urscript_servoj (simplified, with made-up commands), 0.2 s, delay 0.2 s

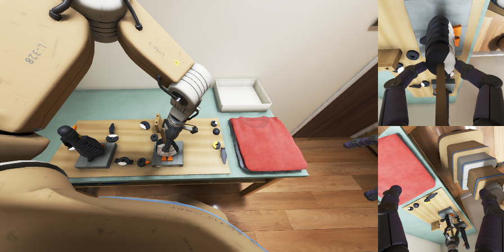R joints 134 54 -116 108 -84 40 -26, 333 -320 1064, -10 26 -96, -97 17 15, 126, tips 0 -74 146, 0 74 147. L joints 119 -1 -131 110 -63 27 -150, 306 208 911, -14 36 -92, -93 -36 0, 43, tips 0 30 145, 0 -30 146. Torso joints 496. Base. Head 20 52. Camera 92 23 1358, 58 21 -79, 34 -94 0
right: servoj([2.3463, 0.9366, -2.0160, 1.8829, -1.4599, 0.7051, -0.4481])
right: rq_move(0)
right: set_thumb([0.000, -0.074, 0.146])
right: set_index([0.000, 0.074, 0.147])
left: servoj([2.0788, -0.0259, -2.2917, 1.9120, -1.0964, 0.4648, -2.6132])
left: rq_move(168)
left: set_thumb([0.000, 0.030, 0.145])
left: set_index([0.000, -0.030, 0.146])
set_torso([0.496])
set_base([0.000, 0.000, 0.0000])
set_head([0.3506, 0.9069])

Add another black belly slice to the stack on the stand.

right: servoj([2.3463, 0.9367, -2.0164, 1.8823, -1.4601, 0.7051, -0.4490])
left: rq_move(125)
left: set_thumb([0.000, 0.042, 0.146])
left: set_index([0.000, -0.041, 0.146])
set_head([0.3479, 0.9073])
